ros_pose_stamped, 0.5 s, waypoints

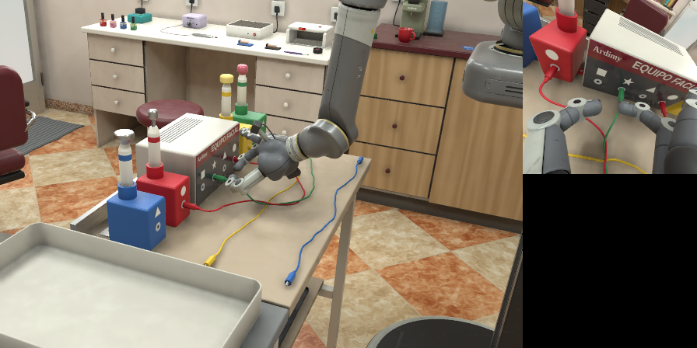R 620 286 82, 84 -2 -54, 17 -94 29, 23, tips 0 -24 158, 30 125 157, 0 22 160, -30 123 159. Camera 77 1376 651, 36 -83 -42, -91 -42 5
pose: {position: {x: 0.6200, y: 0.2857, z: 0.0820}, orientation: {x: 0.866, y: 0.146, z: 0.470, w: 0.090}}
gripper: {position: 0.0234}
thumb: {thumb_x: 0.0000, thumb_y: -0.0244, thumb_z: 0.1577}
index: {index_x: 0.0303, index_y: 0.1246, index_z: 0.1571}
middle: {middle_x: 0.0000, middle_y: 0.0223, middle_z: 0.1599}
ring: {ring_x: -0.0303, ring_y: 0.1226, ring_z: 0.1589}

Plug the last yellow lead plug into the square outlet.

pose: {position: {x: 0.5613, y: 0.4044, z: 0.0968}, orientation: {x: 0.827, y: 0.379, z: 0.409, w: -0.071}}
gripper: {position: 0.0229}
thumb: {thumb_x: 0.0000, thumb_y: -0.0249, thumb_z: 0.1582}
index: {index_x: 0.0303, index_y: 0.1250, index_z: 0.1569}
middle: {middle_x: 0.0000, middle_y: 0.0220, middle_z: 0.1598}
ring: {ring_x: -0.0303, ring_y: 0.1256, ring_z: 0.1559}
